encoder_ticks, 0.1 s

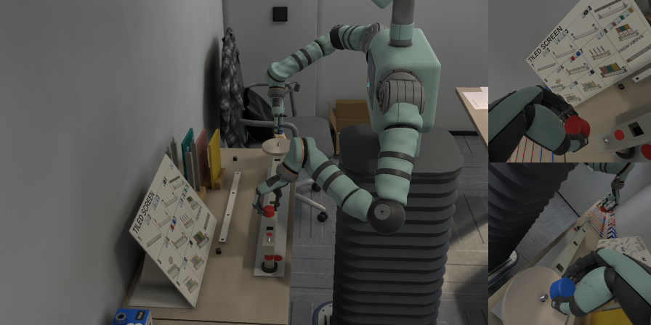R joints 32 74 -53 103 128 -63 -55, 360 -284 195, 0 0 -100, 1 100 0, 25, tips 12 19 104, 18 57 105, 3 57 105. L joints 4 46 -20 133 51 -112 95, 363 285 222, 0 0 -100, -94 -33 0, 24, tips 13 -19 104, 19 -55 105, 4 -57 105. Torso joints 414. Base. Camera 252 1640 1146, 11 -86 -49, -99 -10 -4
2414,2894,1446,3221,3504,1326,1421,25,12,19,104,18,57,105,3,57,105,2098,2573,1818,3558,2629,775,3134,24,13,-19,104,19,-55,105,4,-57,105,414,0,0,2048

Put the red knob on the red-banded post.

2438,2870,1441,3189,3546,1242,1369,10,14,34,101,17,47,103,3,53,104,2073,2624,1816,3543,2606,933,3004,10,16,-38,99,17,-40,100,4,-52,103,414,0,0,2048
